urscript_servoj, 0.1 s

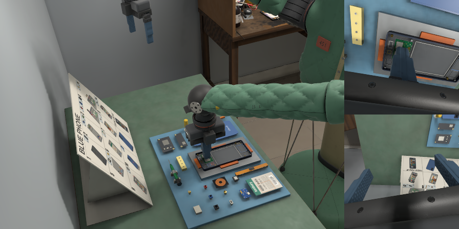R joints 129 47 -110 93 -64 97 -137, 782 -300 343, 0 0 -100, 0 100 0, 110. L joints 108 28 -112 99 103 -75 -39, 784 38 43, 0 0 -100, -96 26 0, 0. Torso joints 540. Camera 1265 716 829, -39 -70 -60, -83 55 -10
servoj([2.2470, 0.8154, -1.9264, 1.6257, -1.1212, 1.6982, -2.3838]) # right
rq_move(0) # right
servoj([1.8846, 0.4914, -1.9489, 1.7294, 1.8047, -1.3094, -0.6826]) # left
rq_move(255) # left
set_torso([0.540])

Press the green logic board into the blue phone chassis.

rq_move(254) # left
